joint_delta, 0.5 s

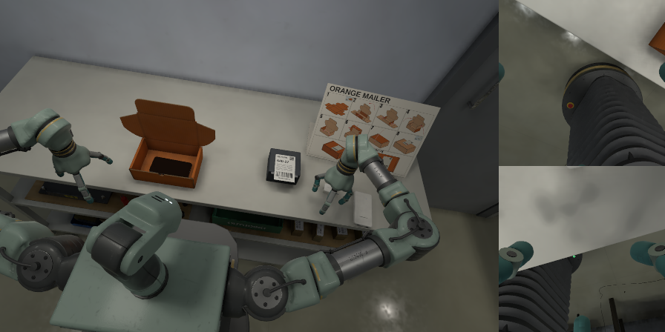R joints 101 68 -107 94 -114 117 -53, 408 -436 891, -26 9 -96, -76 -64 14, 97, tips 0 -57 147, 49 28 146, -49 28 146. L joints 114 76 -104 134 -116 113 -10, 329 343 949, 0 0 -100, 86 -51 0, 142, tips 0 83 146, 71 -41 146, -70 -40 146. Torso joints 301. Base. Camera -68 -142 1754, 55 -1 -84, 12 -99 9

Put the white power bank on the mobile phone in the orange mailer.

R493477406187470506053502t500499500i501501500m499500500 Lt500499500i500501500m500500500 B500500500
